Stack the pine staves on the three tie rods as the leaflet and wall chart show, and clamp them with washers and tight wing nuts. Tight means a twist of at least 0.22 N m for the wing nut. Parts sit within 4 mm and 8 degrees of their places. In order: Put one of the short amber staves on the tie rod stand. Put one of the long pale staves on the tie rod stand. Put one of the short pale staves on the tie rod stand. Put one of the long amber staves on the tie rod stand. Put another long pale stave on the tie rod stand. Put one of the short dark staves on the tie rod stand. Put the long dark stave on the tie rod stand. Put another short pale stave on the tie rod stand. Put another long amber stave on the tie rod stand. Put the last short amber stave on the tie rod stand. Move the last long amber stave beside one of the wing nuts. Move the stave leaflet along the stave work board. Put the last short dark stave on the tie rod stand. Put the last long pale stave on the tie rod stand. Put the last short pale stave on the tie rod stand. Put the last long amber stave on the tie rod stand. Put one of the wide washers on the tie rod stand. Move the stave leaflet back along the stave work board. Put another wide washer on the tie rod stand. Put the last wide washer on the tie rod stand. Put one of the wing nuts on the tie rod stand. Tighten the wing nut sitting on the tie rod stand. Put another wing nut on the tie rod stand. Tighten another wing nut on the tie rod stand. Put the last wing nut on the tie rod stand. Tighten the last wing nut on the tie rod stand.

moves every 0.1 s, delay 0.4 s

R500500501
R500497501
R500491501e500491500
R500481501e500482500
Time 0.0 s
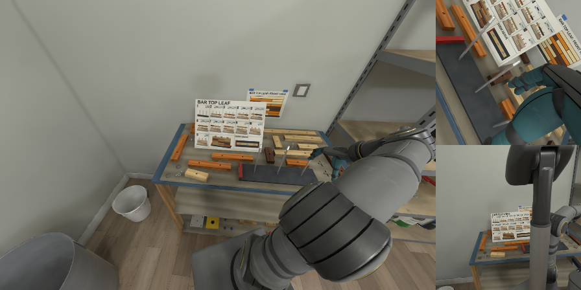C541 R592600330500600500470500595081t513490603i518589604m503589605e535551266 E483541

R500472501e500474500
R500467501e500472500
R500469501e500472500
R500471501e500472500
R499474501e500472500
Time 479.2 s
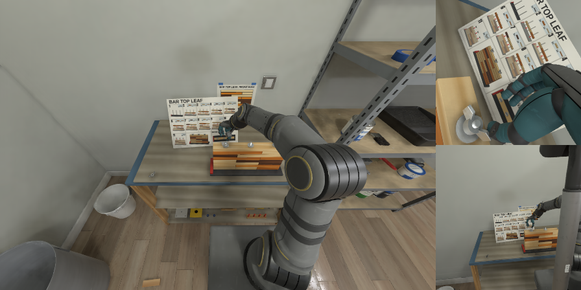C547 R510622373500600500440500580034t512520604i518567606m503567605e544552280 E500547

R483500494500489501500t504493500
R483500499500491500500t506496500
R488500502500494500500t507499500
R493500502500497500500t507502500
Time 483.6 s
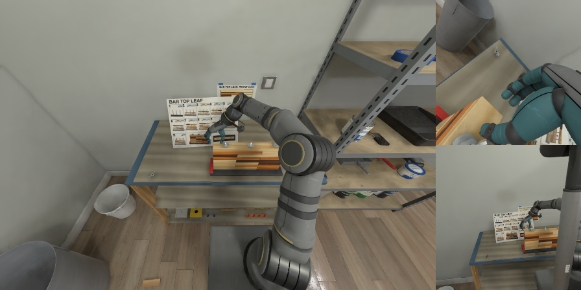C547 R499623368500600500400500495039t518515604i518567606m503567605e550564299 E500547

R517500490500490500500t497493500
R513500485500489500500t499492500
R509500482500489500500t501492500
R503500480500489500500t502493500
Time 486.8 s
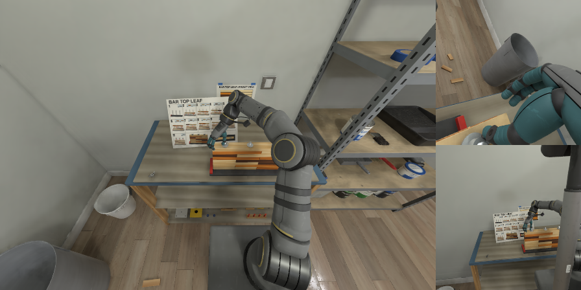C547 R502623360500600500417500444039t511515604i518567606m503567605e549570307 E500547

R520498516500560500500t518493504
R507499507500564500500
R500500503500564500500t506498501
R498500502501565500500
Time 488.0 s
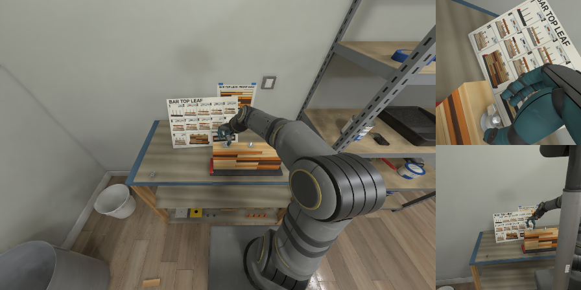C547 R509620366500600499454501589042t512512604i518567606m503567605e542550272 E500547

hold
hold
hold
hold
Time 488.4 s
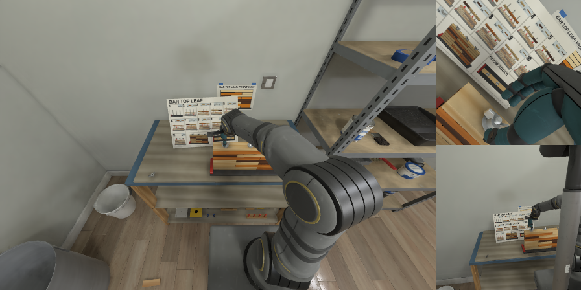C547 R508620367499600499498501600042t512512604i518567606m503567605e539549271 E500547

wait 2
R502504500500504500500t501506500i500494499m500495500
R502508500500508500500t501511500i500488499m500489500
R502510500500508500500t500512500i500487500m500488500
R501510501500507500500t500511500i500490500m500489500
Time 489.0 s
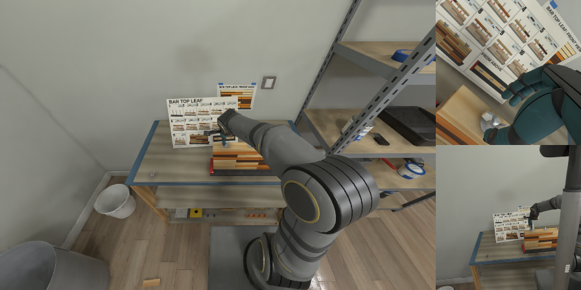C547 R508620367500600500504500600042t512512604i518567606m503567605e539550271 E500547

R501506501500516500500t500506499i500497499m500498499
R500504502500528500500t500499500i500498500m500499500
R500501503500538500500t500501500
R501500503500542500500t501509497i500493498m500496499
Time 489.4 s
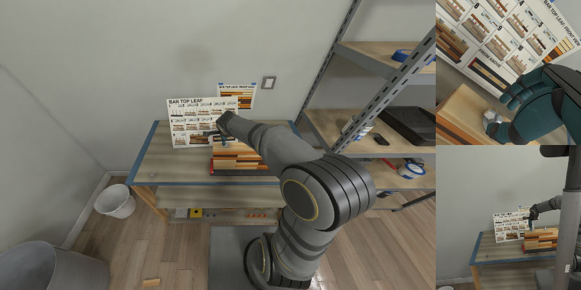C547 R509622367500600500510500599024t513520604i518557605m503558605e539550272 E500547

R502499503500543500500t500501500i500499500m500499500
R502499502500543500500t500503499i500498499m500499500
R502499503500544500500t502512496i499494498m500497499
R502500503500544499500t504520493i499489496m500495498
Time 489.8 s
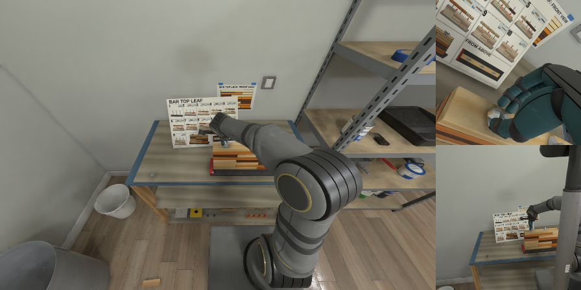C547 R509623367500600500535500594016t513525604i518553605m503554605e537551276 E500547

R503500502500544499500
R504500502500543499500t505517495m501494498
R505500502500543500500t505513496i500499500m501493497e487525531
R505500501500544500500t505511497i500501501e488527531
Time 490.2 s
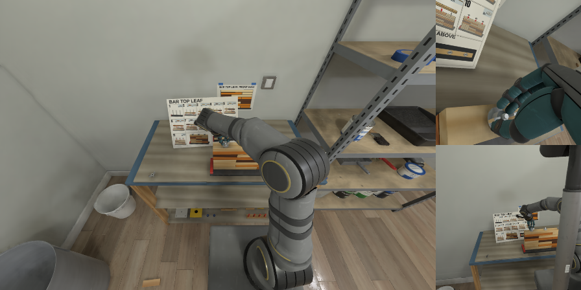C547 R509623368499600500575501566013t510525604i517548604m503553605e533555286 E500547

R505500501500544500500t505508498i500503502m500495499e489529530
R505500500500542500500t505505499i501505502m499496499e489529527
R504500500500530500500t506503499i501505502m499497499
Rt506502500i501505502m499497499
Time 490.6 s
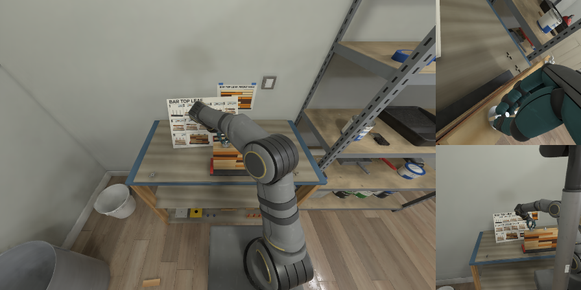C547 R509623368500600500598500522006t510529603i517540601m504554605e528562296 E500547

Rt506502500i500504501m499498499
hold
Ri500502500
Ri500501500
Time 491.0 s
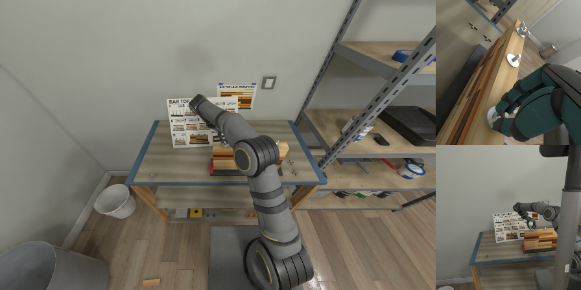C547 R510623368501600500597499476010t509527604i517544603m504554605e525571304 E500547

R501500500500494501500t503502500m500499500
R500500500500483501500t500501500i500499500m501500500
R500500500500477500500t500499500i500501500m500501500
R500499500500477500500t500498500m500502500
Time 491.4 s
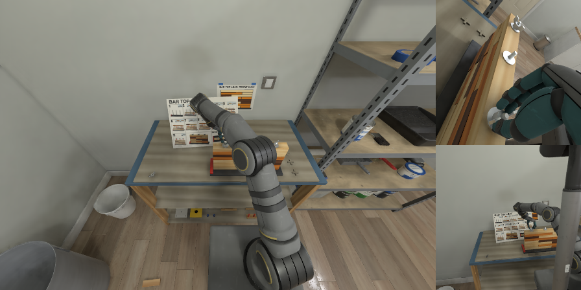C547 R511623368501600500596500471014t509525604i518549605m504554605e524572305 E500547

R500495500500482500500t500497500i500503500m500503500
R500489500500485500500t502493500i500509500m500507500
R499487500500479500500t503489500i500515501m499512500
R499490500500464500500t503490500i500514501
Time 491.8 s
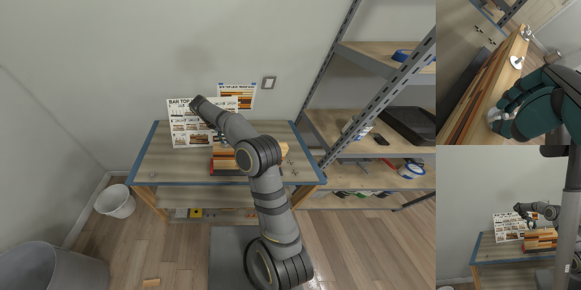C547 R510623368500600500600500492015t509525604i518549605m504554605e526568302 E500547

R498495500500450500500t502493500m499506500
R498498499500441500500i500504500
R498499498500439500500
R498499497500438500500
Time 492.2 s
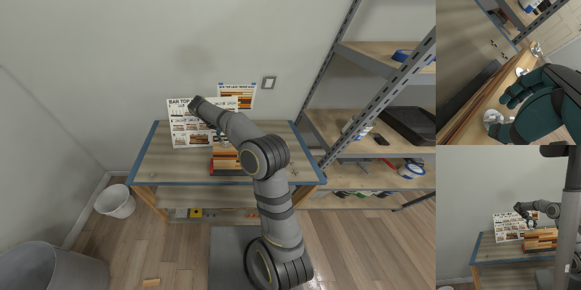C547 R510620368500600500599500511032t511517604i518560605m504563605e527564299 E500547

R499500496500438501500t501500500
R499500496500438501500
R500499497500440501500
R501499498500444501500
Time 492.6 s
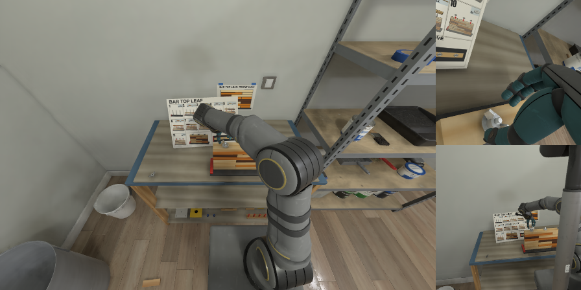C547 R509620368500600500565500576042t512512604i518566605m503567605e535553282 E500547

R501498499500448501500
R502498500501451501500
R502498500501451501500
R502498500501449501500
